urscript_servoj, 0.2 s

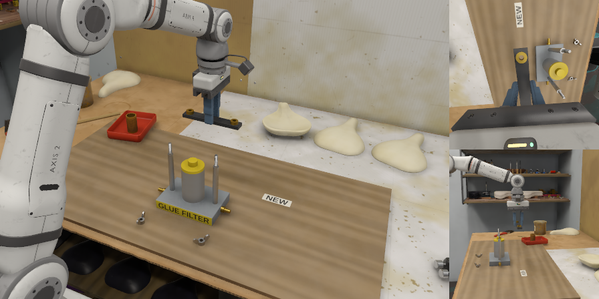R joints 9 21 88 0 70 -98, 596 -82 216, 1 0 -100, -100 1 -1, 25. Torso joints 348. Base. Camera -181 -424 657, 79 31 -54, 38 -92 3
servoj([0.1508, 0.3667, 1.5440, -0.0009, 1.2218, -1.7076])
rq_move(198)
set_torso([0.348])
set_base([0.000, 0.000, 0.0000])

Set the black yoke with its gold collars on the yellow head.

servoj([0.1591, 0.2897, 1.6519, -0.0012, 1.1934, -1.7154])
rq_move(220)
